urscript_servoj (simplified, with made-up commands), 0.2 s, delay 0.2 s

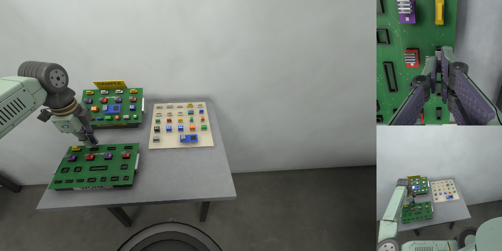R joints -79 105 86 104 75 90 -104, 668 208 75, 0 0 -100, 98 -20 0, 4. Torso joints 618. Base. Camera 234 -21 528, 67 -18 -72, -26 -96 0
servoj([-1.3747, 1.8281, 1.5013, 1.8160, 1.3065, 1.5697, -1.8183])
rq_move(247)
set_torso([0.618])
set_base([0.000, 0.000, 0.0000])

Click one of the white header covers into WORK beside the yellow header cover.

servoj([-1.3748, 1.8155, 1.5183, 1.8238, 1.3225, 1.5548, -1.8221])
rq_move(255)
